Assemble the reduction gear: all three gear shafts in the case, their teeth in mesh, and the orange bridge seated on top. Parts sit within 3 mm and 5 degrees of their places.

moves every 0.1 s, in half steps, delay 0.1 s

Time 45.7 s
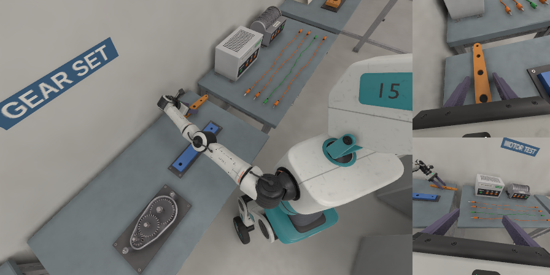C560 R647641402447554566574492566128e740653351 L480728436543576548574500433068e498670346

hold
L500500500500500500460
L500500500500500500460
L500500500500500500460
L500500500500500500460
L500500500500500500460
hold
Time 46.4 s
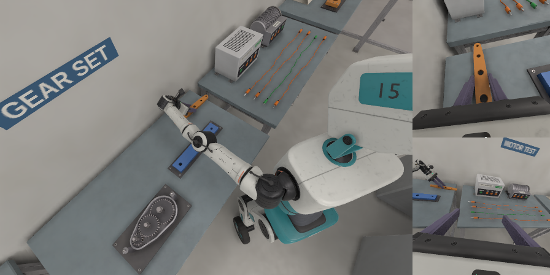C560 R647641402447554566574492566128e740653351 L480728436543576548574500433039e498670346

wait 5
L497488500
L497474500
L496458498500494500500
L497450493500490500500
L497450487502488499500
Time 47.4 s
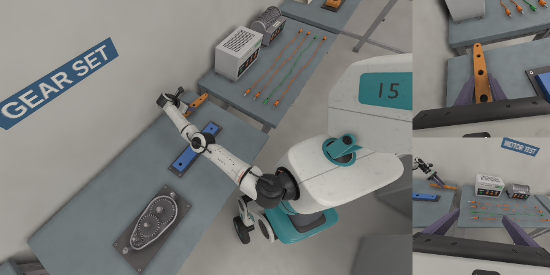C560 R647641402447554566574492566128e740653351 L479724436542577548575500434039e495671343

L497448487503488497500
L494432479502482499500e471514454
L491410469502474499500
L488408456502472499500
